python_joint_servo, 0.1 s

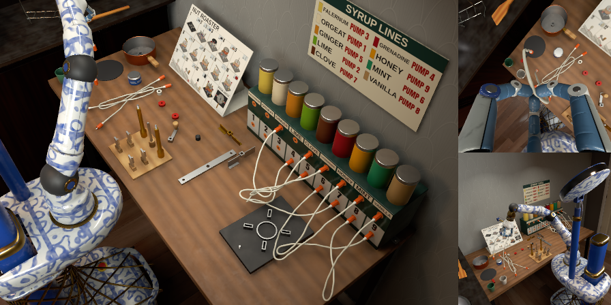R joints -18 35 74 57 139 -84 -26, 385 473 392, 19 37 -91, 23 -92 -33, 6, tips 0 -12 133, 10 5 133, -9 5 133. Torso joints 513. Base. Camera -15 -992 1324, 38 53 -76, 81 -59 0
arm.servo_j([-0.308, 0.618, 1.296, 0.997, 2.419, -1.462, -0.449])
arm.gripper.move(0.006)
arm.move_thumb(0.000, -0.012, 0.133)
arm.move_index(0.010, 0.005, 0.133)
arm.move_middle(-0.009, 0.005, 0.133)
torso.move(0.513)
base.move(0.000, 0.000, 0.000)

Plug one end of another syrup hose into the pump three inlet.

arm.servo_j([-0.279, 0.608, 1.299, 1.000, 2.430, -1.465, -0.435])
arm.gripper.move(0.000)
arm.move_thumb(0.000, -0.009, 0.131)
arm.move_index(0.004, 0.003, 0.129)
arm.move_middle(-0.005, 0.003, 0.130)
